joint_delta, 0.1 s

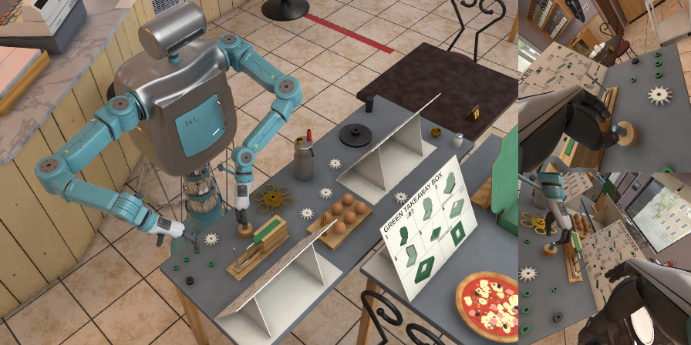R joints 81 82 -78 104 101 -54 -23, 452 -377 243, 0 0 -100, 76 65 0, 96, tips 15 -12 123, 21 106 124, 4 106 126. L joints 86 6 -111 93 45 -47 65, 430 -99 100, 0 0 -100, -70 71 0, 30, tips 15 -24 124, 21 -69 125, 4 -70 125. Torso joints 401. Base. Camera 1312 -735 1486, -52 43 -73, 70 71 -7

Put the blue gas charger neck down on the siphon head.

Rt500500500i500500500m500500500 L495498498493497504499499t500501500i500500500m500499500 B500500500
